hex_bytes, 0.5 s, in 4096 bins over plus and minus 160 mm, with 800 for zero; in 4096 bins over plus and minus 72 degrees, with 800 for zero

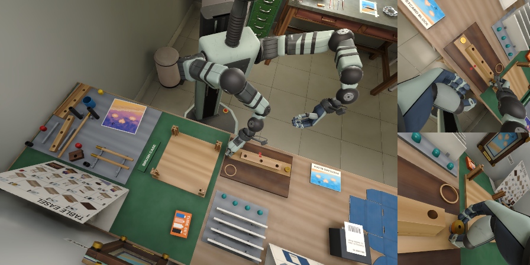R 207 914 315, 0 100 0, -79 0 -61, 33, tips 13 16 105, 20 62 106, 5 62 105, -8 34 55. L 448 718 391, -96 27 -1, -26 -91 32, 20, tips 12 -23 105, 18 -55 105, 3 -55 105, -10 -56 102. Base. Camera 962, 3 91 42, 100 -3 0

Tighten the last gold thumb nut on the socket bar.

81580D80F7FF807425983800800800800800800800800800800800800800800800800800800C32800800800800800800800800800800800800800800800
